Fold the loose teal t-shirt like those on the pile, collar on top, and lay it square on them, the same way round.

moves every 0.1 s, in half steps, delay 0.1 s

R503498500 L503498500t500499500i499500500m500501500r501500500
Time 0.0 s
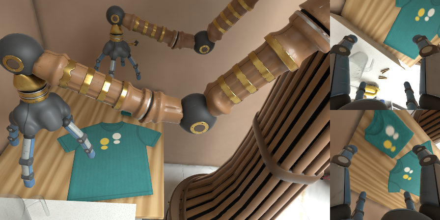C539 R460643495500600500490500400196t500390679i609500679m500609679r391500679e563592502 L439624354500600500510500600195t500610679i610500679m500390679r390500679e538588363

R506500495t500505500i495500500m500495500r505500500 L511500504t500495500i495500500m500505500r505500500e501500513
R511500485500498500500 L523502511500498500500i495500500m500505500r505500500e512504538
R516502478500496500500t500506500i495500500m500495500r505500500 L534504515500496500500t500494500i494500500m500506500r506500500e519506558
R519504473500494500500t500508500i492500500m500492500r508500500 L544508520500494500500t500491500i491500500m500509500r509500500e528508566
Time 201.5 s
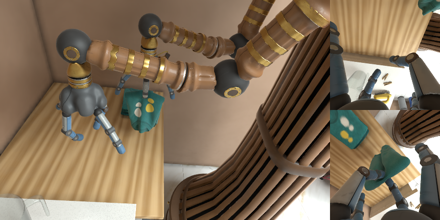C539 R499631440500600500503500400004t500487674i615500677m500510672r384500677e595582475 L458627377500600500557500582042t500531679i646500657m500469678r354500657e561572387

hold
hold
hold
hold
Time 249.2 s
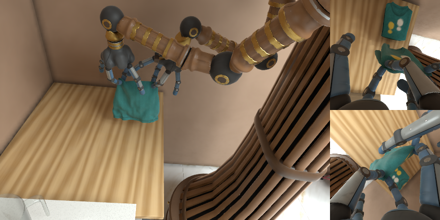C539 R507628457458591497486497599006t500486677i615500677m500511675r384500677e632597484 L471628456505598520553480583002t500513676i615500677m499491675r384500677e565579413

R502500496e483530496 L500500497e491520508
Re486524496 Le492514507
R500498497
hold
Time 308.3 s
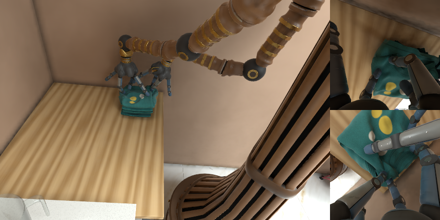C539 R505680526466594501493496600000t500495682i616500677m500514683r377500675e626612484 L467684522502600495545504589036t500528679i646500657m500472679r354500657e539581457

Lm501500500
L500500497t500501500
L500502497t500499500m500502500
Lt500496499i499500501m500505498r501500501
Lt500492497i495500504m500512495r504500504
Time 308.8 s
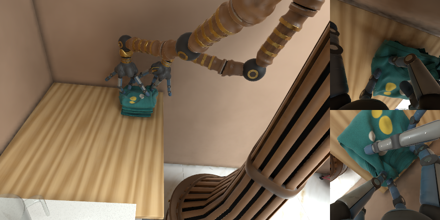C539 R505680526466594501493496600000t500495682i616500677m500514683r377500675e626612484 L467684522502600495545504589034t500527679i646500658m500473679r354500658e539581457

L502502496t500488494i493500506m500517491r508500507
Lt500491496i492500506m500513494r509500507
Lt500497499i492500506m500504499r508500507
L503500497t500503502i492500506m500496503r508500506
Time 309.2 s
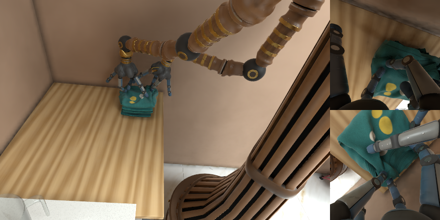C539 R505680526466594501493496600000t500495682i616500677m500514683r377500675e626612484 L467685521502600495545504589008t500516674i637500665m500488672r363500665e539581457

Lt500504503i492500505m500494504r508500506
L503500497i492500505m500494504r506500504
L502502499t500503502i494500504m500495503r501500500
L500502497t500503502i499500501m500495503r496500497
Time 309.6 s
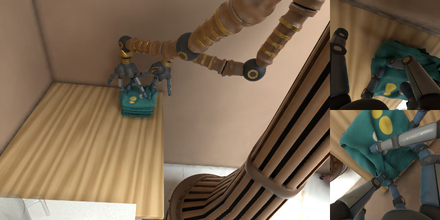C539 R505680526466594501493496600000t500495682i616500677m500514683r377500675e626612484 L467685522502600495545504589014t500518676i628500671m500483675r370500670e539581457

Li504500498r497500497
Li506500496
L503502497t500504502i507500495r498500498
Lt500503503i515500488m500495504r487500490
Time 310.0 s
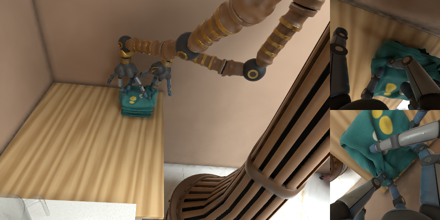C539 R505680526466594501493496600000t500495682i616500677m500514683r377500675e626612484 L467685522502600495545504589015t500518676i633500668m500483676r366500667e538581457

Lt500502501i512500491m500498501r489500491
Lt500497499i503500498m501505498r498500498
Lt500493497i492500506m501510495r508500506
Li492500506m500510495r508500506
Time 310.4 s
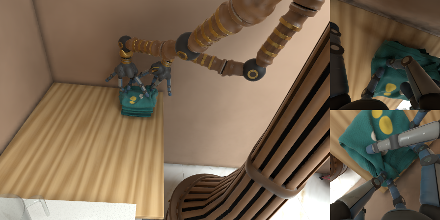C539 R505680526466594501493496600000t500495682i616500677m500514683r377500675e626612484 L467685522501600495545504589008t500515675i640500663m500487674r360500662e538581457

Lt500495498i492500506m500508496r508500506
Lt500497499i492500505m500505498r508500505
L502500496i492500505r508500505
Lt500498499i492500505r508500505
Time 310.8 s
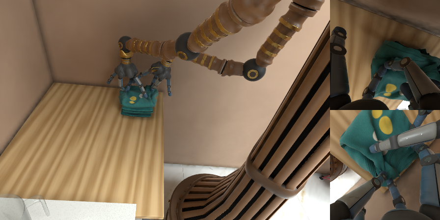C539 R505680526466594501493496600000t500494682i616500677m500514683r377500675e626612484 L467686522502600495545504589000t500510674i630500670m500494671r370500669e538581457

L502500496t500499500i492500505m500500501r508500505
Lt500501501i491500505m500498502r508500504
L503502497t500502502i493500504m500496503r508500504
Lt500503503i495500502m500494504r507500504
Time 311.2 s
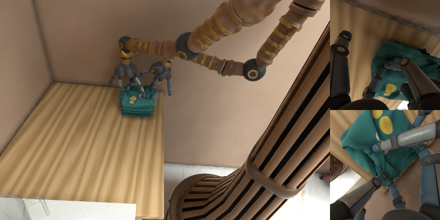C539 R505680526466594501493496600000t500494682i616500677m500514683r377500675e626612484 L467686522502600495545503589000t500511674i620500675m500493672r377500673e538581457

Lt500504503i499500500m500493504r503500502
L502502496i505500497m500495503r498500499
Lt500500501i508500496m500501500r496500498
Lt500496498i503500498m500507497r499500500
Lt500495498i497500501m500508496r504500502
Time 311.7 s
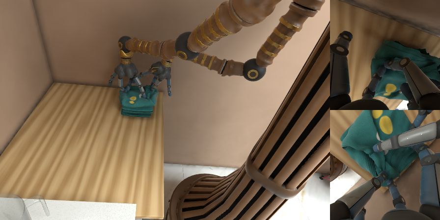C539 R505680526466594501493496600000t500494682i616500677m500514683r377500675e626612484 L467685522502600495545503589000t500510675i624500673m500492673r375500672e538581457

Lt500496498i494500503r507500504
Lt500496498i495500503m500505497r507500503
Li496500502r506500503
Lr506500503
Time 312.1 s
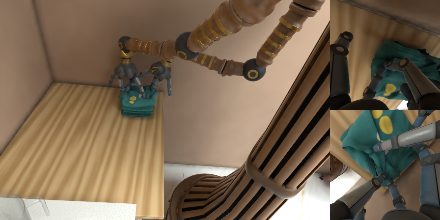C539 R505680526466594501493496600000t500494682i616500677m500514683r377500675e626612484 L467686522502600495545503589000t500509674i619500676m500494672r379500674e538581457

Li498500501
hold
hold
hold
Li499500500
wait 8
L502498496
R500496497 L502494493
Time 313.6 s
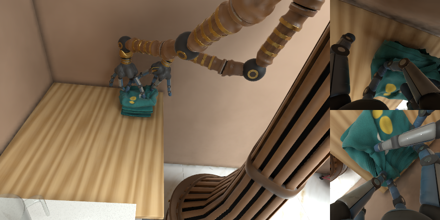C539 R505680526466594501493496600000t500494682i616500677m500513683r377500675e626612484 L467685522502600495545503589000t500509675i615500677m500494672r380500675e538581457

R499494496 L502490493
R499492493 L503486495m500506497
R499492493 L502482496
R500494494 L503482495500500500500
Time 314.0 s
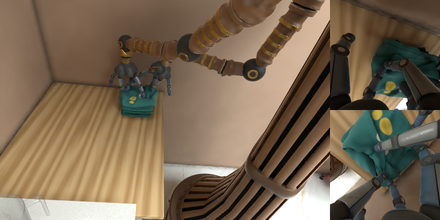C539 R505679525466594501493496600000t500494682i616500677m500513683r377500675e626612484 L467683521502600495545504589000t500509675i615500677m500494673r383500677e541582456

R499494496 L502482496t500495497
R502498499 L502498499t500505504i531500481m500492506r470500481
Lt500502504m500495506
Lt500500503
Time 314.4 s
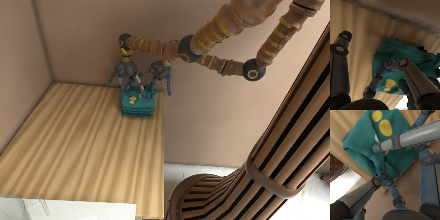C539 R505678525466594501493496600000t500494682i616500677m500513683r377500675e626612484 L468682520502600495545504589003t500512678i638500664m500490677r362500664e541582456

Lt500496501m500502502
Lt500495500m500505500
Lt500495500m500507501
Lt500494500m500507500
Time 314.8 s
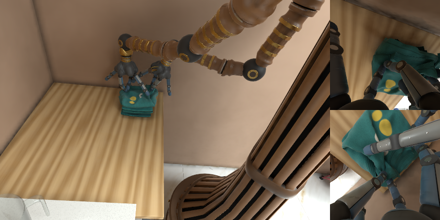C539 R505678525466594501493496600000t500494682i616500677m500513683r377500675e626612484 L468682521502600495545504589000t500508680i646500658m500491681r354500658e541582456

Lt500493500m500508499
Lt500493498m500508496
R504498499500502500500 L502494496502498499500t500495497m500506496
R510498499 L502492496503496497500t500497497m500505496
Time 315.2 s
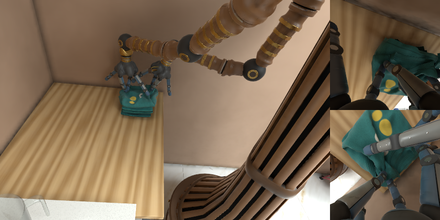C539 R505678525466594501494496600000t500494682i616500677m500513683r377500675e626612484 L468682520502600495545503589000t500507682i646500658m500492682r354500658e541583456

R514498501500504500500 L502490499505496496500t500506499m500497496
R515498502500504500500 L502490499505496496500t500499498m500502497
R515496502500504500500 L500490497505494496500t500505499m500497498
R515496502500506500500 L502490499506494495500t500500499m500499500
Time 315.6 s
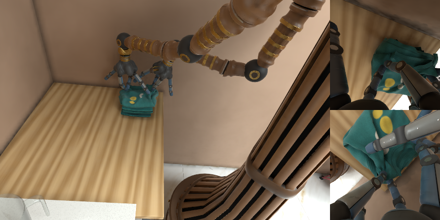C539 R508678526466594502496496600000t500494682i616500677m500513683r377500675e629612483 L468680521505600499542499591000t500509680i646500658m500491679r354500658e541583456

R514496501500506500500 L500490500507494496500t500506499m500494500
R514498501500506500500 L501494502506494495500t500501499m500498500
R511498501500506500500 L503496503505494496500t500506500m500493500
R508498501500506500500 L504498505t500502500m500498500
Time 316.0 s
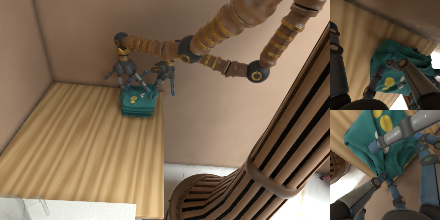C539 R511678527466594504501497600000t500494682i616500677m500513683r377500675e631613483 L468679522509600504537494593007t500513679i646500658m500487679r354500658e541583456

R506498500500504500500 L507498508502500499500t500507500m500493500
R506498500500504500500 L508498509t500502500m500498500
L507500508t500506500m500493500
L507502505t500510500m500489500
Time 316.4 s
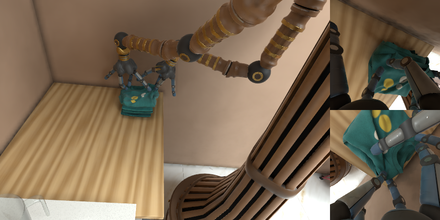C539 R512678527466594504504497600000t500494682i616500677m500513683r377500675e632613483 L469679524509599504537493593017t500519679i646500658m500482679r354500658e541582456

L504502502t500512500m500487500
R503498500 L504506502
L503508500
L503506497
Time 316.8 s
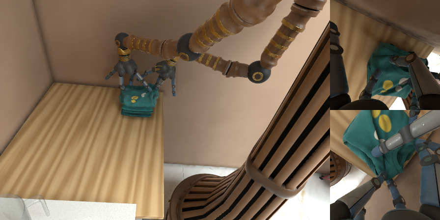C539 R512678527466594504504497600000t500494682i616500677m500513683r377500675e632613483 L469681525509599504537493593041t500531679i646500658m500470679r354500658e540581457

hold
L503500497
hold
hold
hold
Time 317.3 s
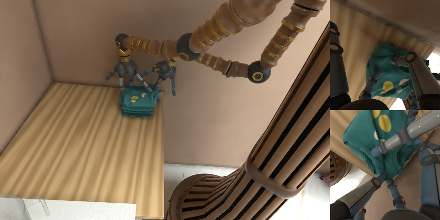C539 R512678527466594504504497600000t500494682i616500677m500513683r377500675e632613483 L469681525509599504537493593042t500531679i646500658m500469679r354500658e540581457

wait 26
L500496497498498501500t500502500m500498500
R502498496501504502500 L499496498498496501500t500503500m500497500
R502496496501506502500 L499496498498494501500t500504500m500496500
R502496496500506500500 L499494498497494500500
R500496497500506500500 L499494498496492501500t500505500m500495500
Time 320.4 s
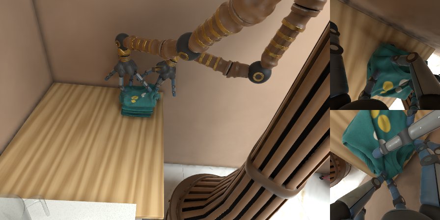C539 R512677527466594506507496600000t500494682i616500677m500513683r377500675e633613482 L469681525508600503534494594048t500534679i646500658m500466679r354500658e539580457

R500496497500508500500 L497496497497492503500t500503500m500497500
R502496496500508500500 L497496497497492503500t500506500m500494500
R502496496500508500500 L499496498496492501500t500502500m500497500
R502498499500506500500 L500496500496492501500t500506500m500493500
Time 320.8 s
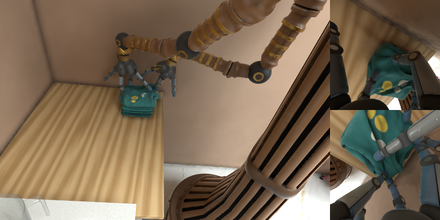C539 R512677527466594507512497599000t500494682i616500677m500513683r377500675e633613482 L468681525507600500528498596059t500540679i646500658m500461679r354500658e538579458

R502498499501504502500 L502498499496492501500
L502502496
L503504497
L503506497
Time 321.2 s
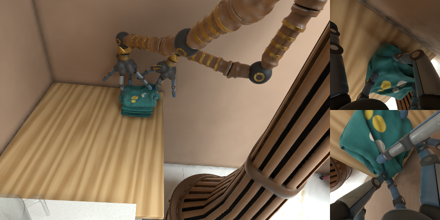C539 R512677527466594509515496599000t500494682i616500677m500513683r377500675e633613482 L468681525507600498524500597069t500544679i646500658m500456679r354500658e537578459

L503504497
L503506497
L503508497
L500508497
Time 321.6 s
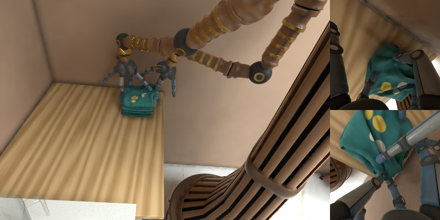C539 R512677527466594509515496599000t500494682i616500677m500513683r377500675e633613482 L468683525507600498524500597069t500544679i646500658m500455679r354500658e536578459

L500506497
hold
hold
Lm501500501
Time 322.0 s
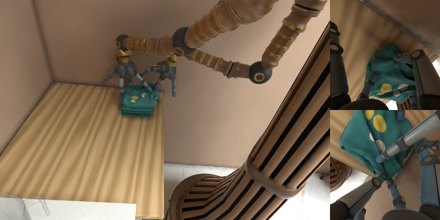C539 R512677527466594509515496599000t500494682i616500677m500513683r377500675e633613482 L468684525507600498524500597069t500544679i646500658m499455679r354500658e534577459

hold
hold
hold
Lm502500501
hold
Lm502499501
hold
hold
hold
hold
hold
Lm502499500
hold
hold
hold
hold
hold
hold
Lm502499501
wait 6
Lt500499500m502500501
L502502496t500498499m501503499
Lt500493498i498500502m500510497r503500503
L503502495t500489496i493500506m500516494r507500506
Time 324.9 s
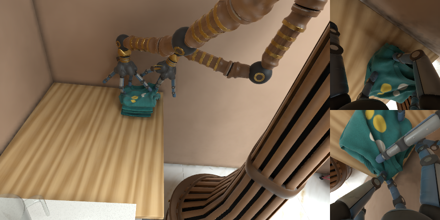C539 R512677527466594509515496599000t500494682i616500677m500513683r377500675e633613482 L468684525507600498524501597064t500542678i646500658m500458678r355500658e534577459

L503500495t500489496i492500506m500517494r507500506
L503500495t500492497i492500507m500513496r508500506
Lt500495499i492500506r508500506
L502498493t500496500i492500506m500504500r508500506
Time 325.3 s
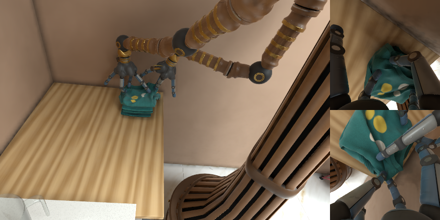C539 R512677527466594509515496599000t500494682i616500677m500513683r377500675e633613482 L468685524507600498524500597036t500530674i636500666m500475672r364500666e535578458

Lt500496500i492500505m500504500r508500505
Lt500496500i493500505m500504500r508500505
L502498496t500496499i493500504m500504499r507500504
L502498493t500496499m500504499r507500504
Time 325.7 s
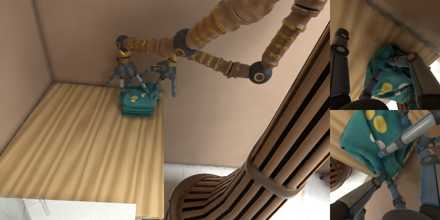C539 R512677527466594509515496599000t500494682i616500677m500513683r377500675e633613482 L468685524507600498524500597027t500526674i627500672m500479672r373500672e536578458

Lt500496499i499500500m500504499r506500503
Lt500497500i498500501r505500503
L503498495t500497500i496500502m500503500r504500502
Lm500503500r504500501
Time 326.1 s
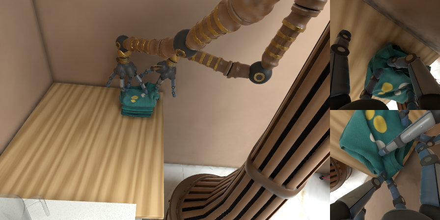C539 R512677527466594509515496599000t500494682i616500677m500513683r377500675e633613482 L468685523507600498524500597020t500522674i623500674m500482672r380500675e536579458

Lt500497500m500503500r502500500
L502498496i497500501m500503499r503500501
Lt500497499m500503499
Lt500497499i497500501m500503499
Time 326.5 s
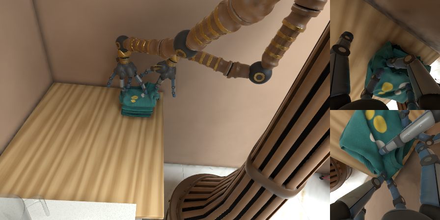C539 R512677527466594509515496599000t500494682i616500677m500513683r377500675e633613482 L468685523507600498524500597013t500519673i618500676m500486671r384500677e536579457

Li497500501
Lt500498500m500502500
Lt500498500m500502500
Lm500502500
Lt500497500m500503500
Lm500503499
Lt500497499m500503499
Lt500497499m500503499
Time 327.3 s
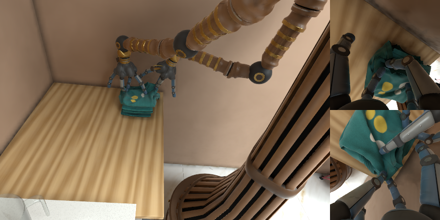C539 R512677527466594509515496599000t500494682i616500677m500513683r377500675e633613482 L468685523507600498524500597004t500514673i615500677m500490671r384500677e536579457

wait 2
Lt500498500m500502500
hold
Lt500497499m500503499
Lt500498500m500502500
Lt500500501m500499502
Lt500502502m500496503
Li502500499m500495503r498500499
Lt500503502i506500497m500494503r494500497
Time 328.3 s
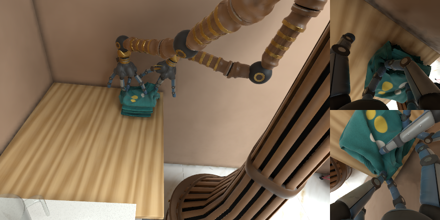C539 R512677527466594509515496599000t500494682i616500677m500513683r377500675e633613482 L468685523507600498524500597003t500513675i616500677m500490673r384500677e536579457

Lt500503502i510500495m500495503r490500495
Lt500503502i512500494m500495503r488500494
Li512500493r488500493
Lt500502501i511500493m500496502r490500493
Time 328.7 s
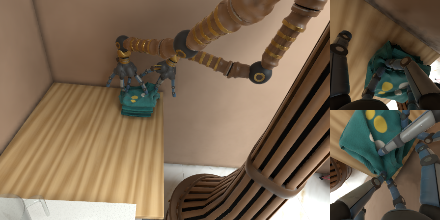C539 R512677527466594509515496599000t500494682i616500677m500513683r377500675e633613482 L468685523507600498524500597010t500516677i627500672m500486676r373500672e536579457

Li509500494r491500494
Li507500495r493500495
Li506500496r494500496
Lt500501501i504500497m500497502r496500497
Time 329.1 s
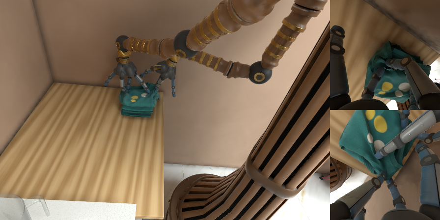C539 R512677527466594509515496599000t500494682i616500677m500513683r377500675e633613482 L468684523507600498524500597012t500517678i637500665m500485676r363500665e536579457

Li503500497r496500497
Li502500498
hold
Li502500499r499500499
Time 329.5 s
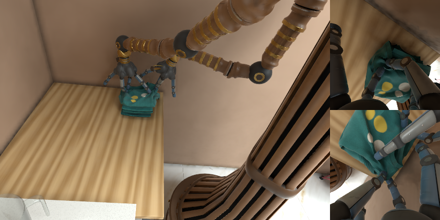C539 R512677527466594509515496599000t500494682i616500677m500513683r377500675e633613482 L468684523507600498524500597012t500517678i642500661m500485677r359500661e536579457

Lr499500499
hold
Li501500499m500498501r499500499
Lt500497498i500500499m500503499r501500501
L502502496t500493496i497500502m500509495r507500505
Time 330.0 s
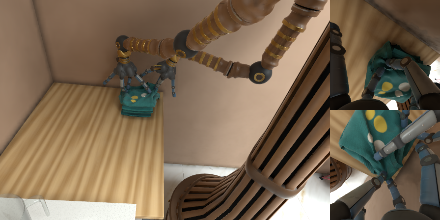C539 R512677527466594509515496599000t500494682i616500677m500513683r377500675e633613482 L468684523507600498524500597012t500517678i643500660m500485677r358500660e536579457

Lt500490495i492500506m500513493r508500506
Lt500492496i492500506r508500506
L503500497i492500506r508500505
Lt500494497i492500505r508500505
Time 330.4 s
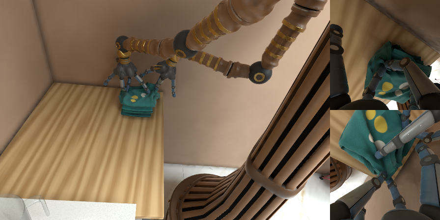C539 R512677527466594509515496599000t500494682i616500677m500513683r377500675e633613482 L468685523507600498524500597001t500512676i636500665m500492673r366500667e536579457

Li492500505r508500505
Li492500505r508500505
L502496496i492500505r509500505
L502492496t500493496i491500505r509500504
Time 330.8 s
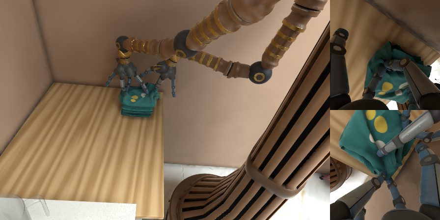C539 R512677527466594509515496599000t500494682i616500677m500513683r377500675e633613482 L468685523507600498524500597000t500512676i627500671m500492674r376500673e536579457

L502488496i491500504r507500503
L502486496i493500503
L503486495m500508495r502500501
L502486493
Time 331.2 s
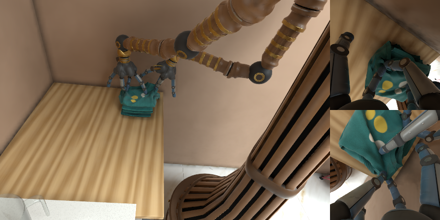C539 R512677527466594509515496599000t500494682i616500677m500513683r377500675e633613482 L468683522507600498524500597000t500511676i617500676m500492674r383500676e538580457

L500486494
L500488494
L502488493
L503486495
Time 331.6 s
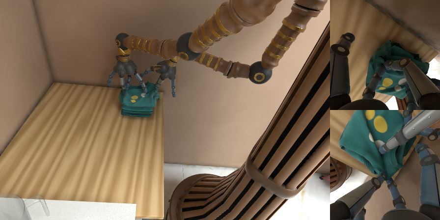C539 R512677527466594509515496599000t500494682i616500677m500513683r377500675e633613482 L468681521507600499524500597000t500511676i616500677m499492674r384500677e540581457

L503486495
L503488495
hold
L500496497
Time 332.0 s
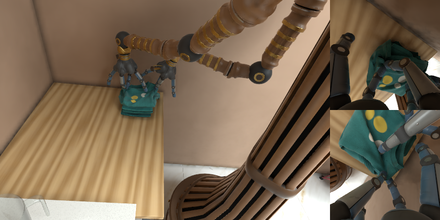C539 R512677527466594509515496599000t500494682i616500677m500513683r377500675e633613482 L468678521507600498524500597000t500511676i616500677m499492674r384500677e541582456

L500498497
hold
hold
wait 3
L502502499
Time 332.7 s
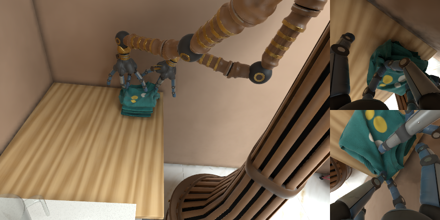C539 R512677527466594509515496599000t500494682i616500677m500513683r377500675e633613482 L468678521507600498524500597000t500511676i616500677m499492674r384500677e541582457

L503506500
L501508502
L501510502
L503512503
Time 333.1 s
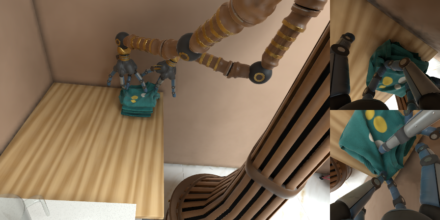C539 R512677527466594509515496599000t500494682i616500677m500513683r377500675e633613482 L468680521507600498524500597000t500511676i616500677m499492674r384500677e540581457

L503512503
L503510503
L500510503
L501510502
